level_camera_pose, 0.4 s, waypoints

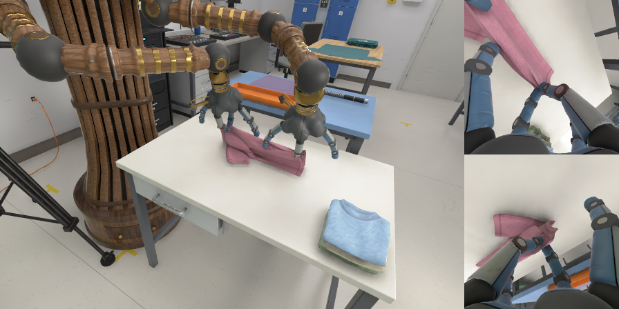R 11 427 807, 17 94 30, 37 -34 86, 0, tips 0 -8 179, 115 0 177, 0 11 180, -115 0 177. L 253 426 669, 17 94 29, 27 -33 90, 0, tips 0 7 180, 115 0 177, 0 -11 179, -115 0 177. Base. Camera 1231, 4 57 82, 100 -6 0
R503607452517594530537466586000t500500500i500500500m500500500r500500500 L563607417517594529527467590000t500500500i500500500m500500500r500500500 B500500500

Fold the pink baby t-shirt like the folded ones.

R501610449522590538535456583000t500528480m500461470 L562610414522590538525457587000t500470479m499539470
